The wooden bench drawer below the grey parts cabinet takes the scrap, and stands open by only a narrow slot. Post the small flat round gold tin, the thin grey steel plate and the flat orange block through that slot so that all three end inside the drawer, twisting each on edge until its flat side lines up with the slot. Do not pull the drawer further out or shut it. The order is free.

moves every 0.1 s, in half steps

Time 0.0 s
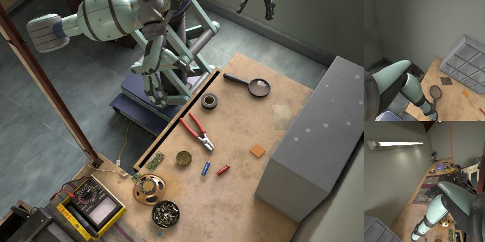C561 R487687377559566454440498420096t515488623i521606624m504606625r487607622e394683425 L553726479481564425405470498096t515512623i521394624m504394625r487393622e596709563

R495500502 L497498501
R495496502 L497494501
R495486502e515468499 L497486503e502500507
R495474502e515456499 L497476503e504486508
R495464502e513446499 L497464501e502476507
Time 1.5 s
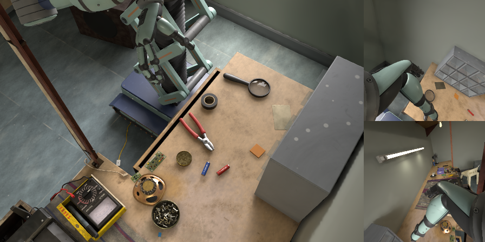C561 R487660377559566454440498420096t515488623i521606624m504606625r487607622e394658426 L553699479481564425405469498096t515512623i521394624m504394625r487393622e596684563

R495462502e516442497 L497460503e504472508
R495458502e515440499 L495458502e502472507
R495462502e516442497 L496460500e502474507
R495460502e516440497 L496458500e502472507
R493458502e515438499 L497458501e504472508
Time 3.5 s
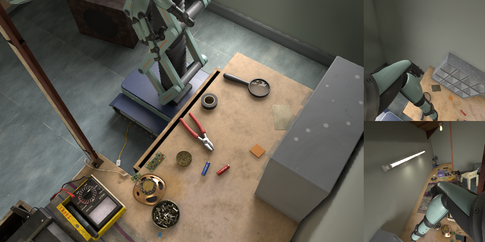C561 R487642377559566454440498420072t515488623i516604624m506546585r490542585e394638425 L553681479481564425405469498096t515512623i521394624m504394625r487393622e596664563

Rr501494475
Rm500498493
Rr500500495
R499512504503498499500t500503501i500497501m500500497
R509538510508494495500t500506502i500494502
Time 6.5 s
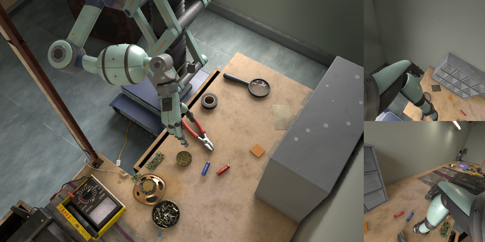C561 R493742374538591484480491403052t515502624i515593625m506544574r490540566e396714430 L553680479481564425405469498096t515512623i521394624m504394625r487393622e596663563

R510514497493470547500
R509518499493468547500
R508520501493468547500
R508522501493468547500
R507524503494468545500
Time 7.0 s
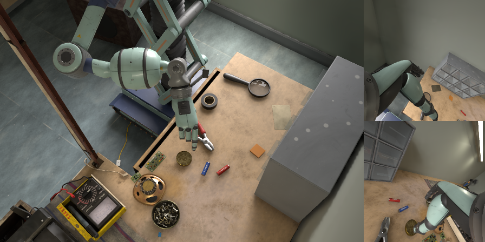C561 R495747373503599483513483402052t515502624i515593625m506544574r490540566e405706419 L553680479481564425405469498096t515512623i521394624m504394625r487393622e596663563

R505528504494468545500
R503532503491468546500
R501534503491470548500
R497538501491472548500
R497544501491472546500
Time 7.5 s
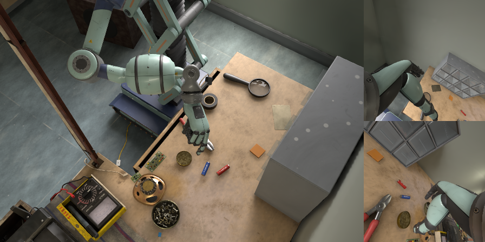C561 R495757373463588469550491414052t515502624i515593625m506544574r490540566e414710416 L553680479481564425405469498096t515512623i521394624m504394625r487393622e596663563

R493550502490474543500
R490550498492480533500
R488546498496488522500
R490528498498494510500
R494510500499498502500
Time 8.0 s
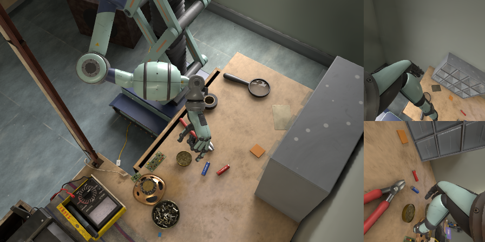C561 R494768371449576459563500422052t515502624i515593625m506544574r490540566e418714417 L553680479481564425405469498096t515512623i521394624m504394625r487393622e596663563

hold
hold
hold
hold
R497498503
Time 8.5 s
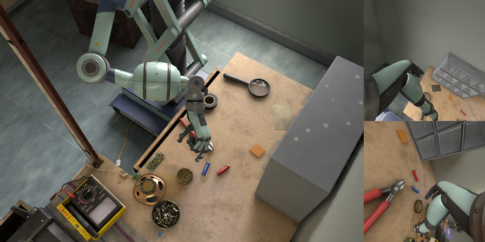C561 R493768371449576459563500422052t515502624i515593625m506544574r490540566e418714417 L553680479481564425405469498096t515512623i521394624m504394625r487393622e596663563

R497496503
hold
hold
hold
R495492479497500501500
R494488453497500503500
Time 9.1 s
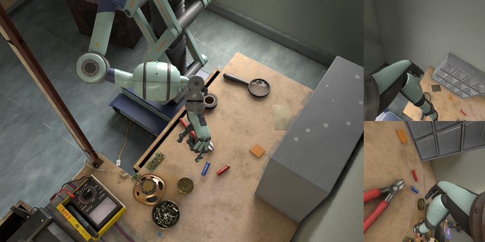C561 R493767370449575459563500422052t515502624i515593625m506544574r490540566e418714417 L553680479481564425405469498096t515512623i521394624m504394625r487393622e596663563

R493496433
R492506424499500502500e538502491
R492512424497500503500
R493514429
R493516444497500501500
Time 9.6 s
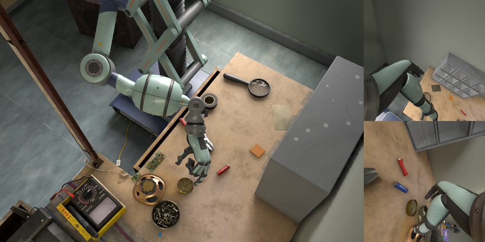C561 R492769349446573458562500422052t515502624i515593625m506544574r490540566e423713415 L553680479481564425405469498096t515512623i521394624m504394625r487393622e596663563

R495512457497500501500
R497508480
hold
R495498502
hold
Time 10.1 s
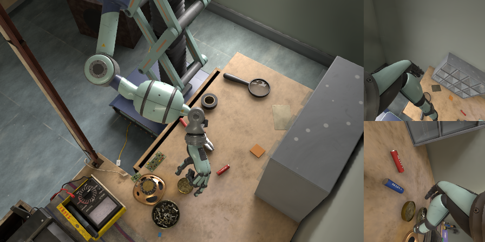C561 R492771343446572457562500422052t515502624i515593625m506544574r490540566e425714415 L553680479481564425405469498096t515512623i521394624m504394625r487393622e596663563

hold
R497498501
R494508500
R487524495
R483536494
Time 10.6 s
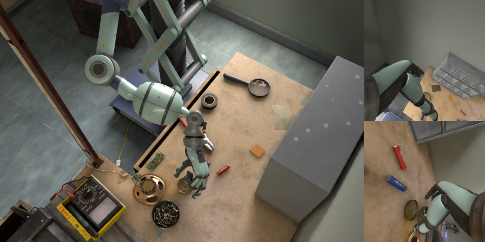C561 R490775342446572457562500422052t515502624i515593625m506544574r490540566e425714416 L553680479481564425405469498096t515512623i521394624m504394625r487393622e596663563

R487540495
R492538499
R495530502
R495518502
hold
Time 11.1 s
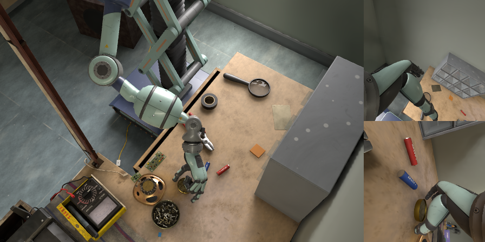C561 R490782342446572456562499422052t512501624i514593625m506544574r490540566e427718417 L553680480481564425405469498096t515512623i521394624m504394625r487393622e596663563

Ri501500501
Rt505500501
Ri502499501
R494506504t504501500i502500500
R495502507t504506501i502496501m500500499r500500499
R496498509t504510501i502490501m500500497r500500497
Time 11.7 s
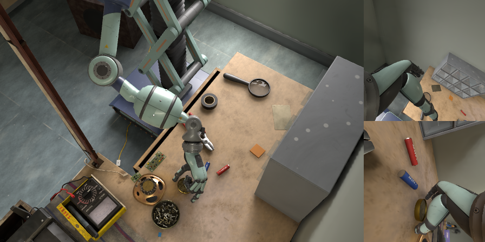C561 R490782342446572457562500422051t512502624i514593625m506544574r490540566e427718417 L553680479481564425405469498096t515512623i521394624m504394625r487393622e596663563

Rt504512501i502487501
R498498506m500500497r500500497
R499494504t502508500i501492500m500500497r500500497
R497486501t502508499i501492499m500500497
R497476501t501511498i501490498m500500497r500500497
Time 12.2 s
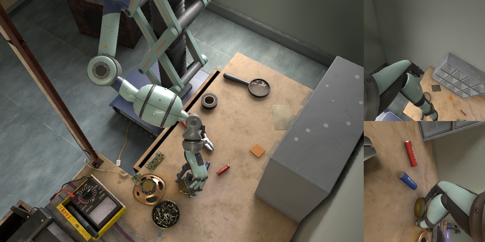C561 R490780343446572457562500422030t515516625i515578626m506544569r490541561e426717417 L553680479481564425405469498096t515512623i521394624m504394625r487393622e596663563

R497468501t501512498i501489498m500500497
R497462503t501512498i501489498m500500497r500501497
R497468503m500500497
R496484500i501489498m500500497r500501498
Rt499495501i499505501m500500509r500499509
